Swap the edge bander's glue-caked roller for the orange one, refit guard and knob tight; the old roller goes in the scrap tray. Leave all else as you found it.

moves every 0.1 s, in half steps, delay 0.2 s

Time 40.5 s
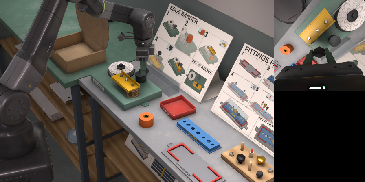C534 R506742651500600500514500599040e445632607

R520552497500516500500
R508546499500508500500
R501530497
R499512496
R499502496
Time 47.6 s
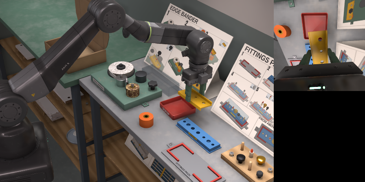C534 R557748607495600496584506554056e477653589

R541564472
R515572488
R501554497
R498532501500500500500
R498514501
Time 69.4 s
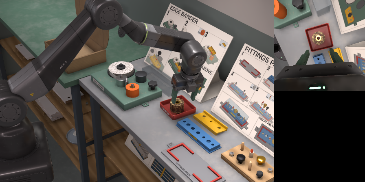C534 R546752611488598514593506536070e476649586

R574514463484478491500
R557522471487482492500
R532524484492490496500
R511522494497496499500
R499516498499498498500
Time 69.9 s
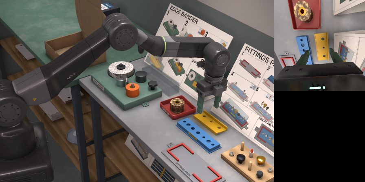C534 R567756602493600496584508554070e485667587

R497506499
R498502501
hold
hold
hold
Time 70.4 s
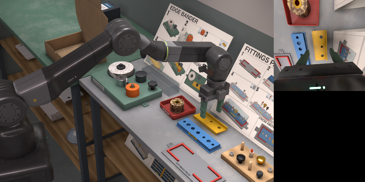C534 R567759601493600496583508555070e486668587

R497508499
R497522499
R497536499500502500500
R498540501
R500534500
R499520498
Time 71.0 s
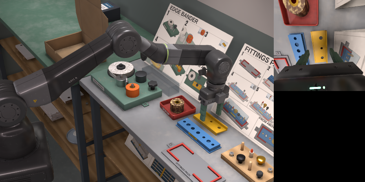C534 R567766601493600496584508554070e487672588

R497510499
hold
hold
R497498499500500500475
hold
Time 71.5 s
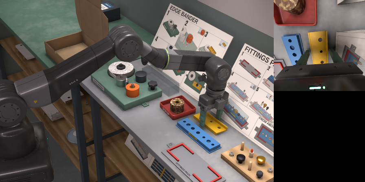C534 R567770601493600496584508554070e488674588

hold
hold
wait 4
R500482500
R498462501
R494434500
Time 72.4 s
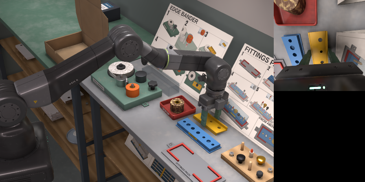C534 R567770601493600496584508554056e487673588

R485416505
R465418521501500497500
R440438534501500497500
R425462544501500497500
R416480550503500497500
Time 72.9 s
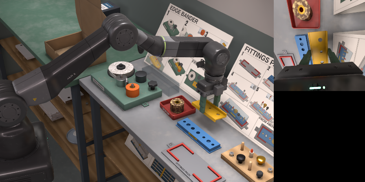C534 R562752605495600496584507554056e479656589

R412488551503500497500
R412488551502500495500
R415490552
R414490550503500497500
R414490550503500497500
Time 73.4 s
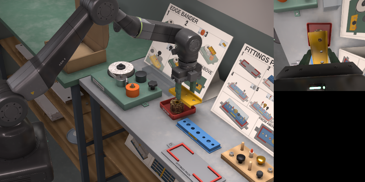C534 R538747619499600498584502554056e463639594

R412490551503500497500
R412490551503500497500
R414490550503500497500
R414490550503500497500
R414490550503500497500
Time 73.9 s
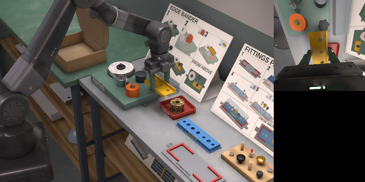C534 R515745633502600501584497554056e447628599

R413488548503500497500
R415490548503500497500
R426494542
R440500534501498497500
R464510519
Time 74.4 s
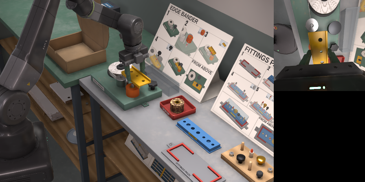C534 R491743647506600503584493554056e433622603

R485516505
R496512499
R497506499
hold
hold
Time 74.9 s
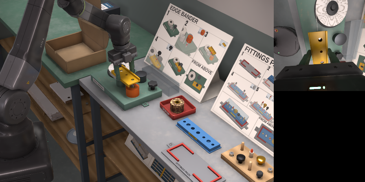C534 R485746651507600504583492555056e431623606

hold
hold
hold
R501498496
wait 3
R497500499501502502500
R497504499
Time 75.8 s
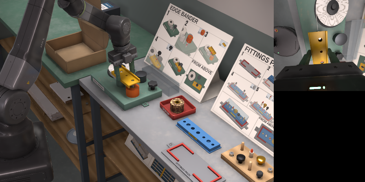C534 R485747651507600503583492555056e431623606

R497506499
R497506499
R499506498
R499506498
hold
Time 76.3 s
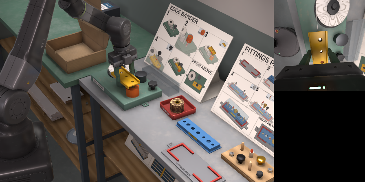C534 R484749651506600504584493554056e432624607

hold
hold
R499504496
R499510496
R499510498
R499508498
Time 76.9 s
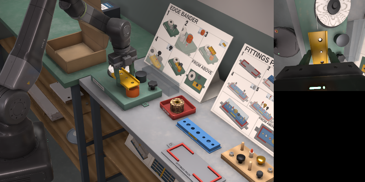C534 R484750651506600504584493554056e432625608

R499508498
R497506499
R497502499
hold
R499500496
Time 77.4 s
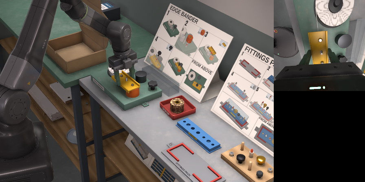C534 R484753651506600504584493554056e433626609

hold
R499500496500500500514
hold
hold
hold
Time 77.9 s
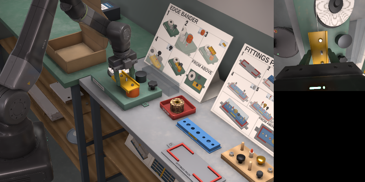C534 R484753651506600504584493554056e433626609

hold
hold
R499484498
R499470498
R504458499502496499500
R512456498500492500490
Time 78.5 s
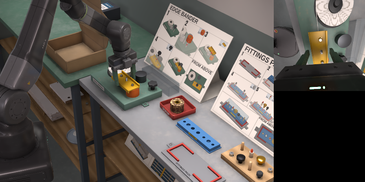C534 R484750651506600504584493554070e432625607

R527468499499484503500
R540488498499474503500
R546498498499470503500
R550498497497468503500
R551498499497466503500
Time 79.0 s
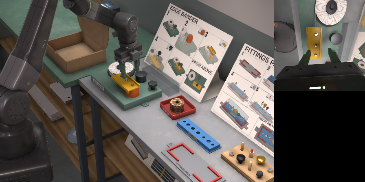C534 R493744651503600504572495569060e436625605

R551500499498468501500
R550500497498468501500
R550500497498468501500
R544506497498472501500
R535514498498478501500
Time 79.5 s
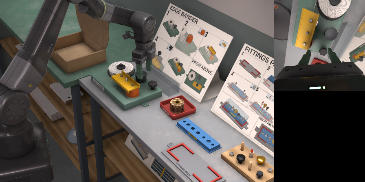C534 R507744651500600502547498588060e445632607

R521518499498486501500
R508518497
R501512497500498500500
R499506498
hold
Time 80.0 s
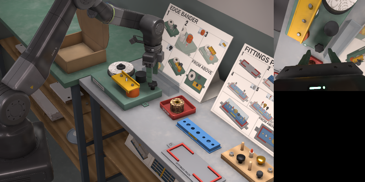C534 R513749651499600500536500593060e450637609

hold
hold
R499508496
R499520496
R499530498501500497500
R501534497
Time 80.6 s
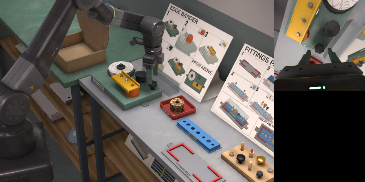C534 R513752651499600500536500593060e450638610

R499528498
R499518498
R499506498
R499500496
hold
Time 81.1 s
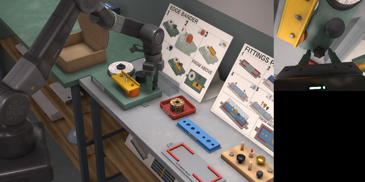C534 R513758651500600501536499593060e452641612

R499498498500500500470
hold
hold
hold
hold
hold
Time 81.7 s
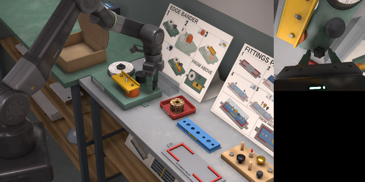C534 R513758651500600500536500593047e452642612

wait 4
R497482499
R497462499
R497438497500498500500
R492426496500494500500
R482436498500482500500
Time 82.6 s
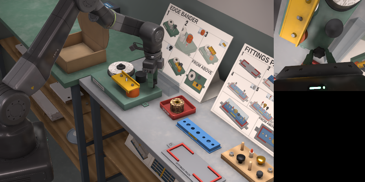C534 R513753651500600500536499593040e450638609

R472458499500472500500
R467478501500468500500
R464490500500466500500
R463496498498464501500
R463494498500464500500
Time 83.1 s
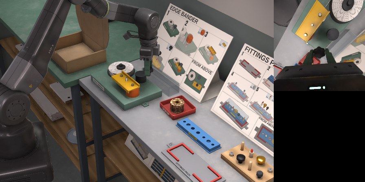C534 R507741651500600501514499599040e443630606

R464496500500464500500
R464496500500464500500
R463496498500464500500
R463496498500464500500
R464496500500464500500
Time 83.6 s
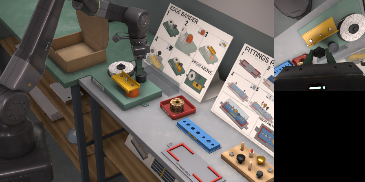C534 R497740652500600500479500598040e437626605

R466496500501464502500
R468498499501468502500
R473500497500474500500
R482508498500484500500
R489514500500492500500
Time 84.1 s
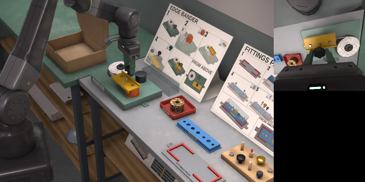C534 R488740652500600500449500586040e432623605

R495512498
R497504497
R499500498
hold
hold
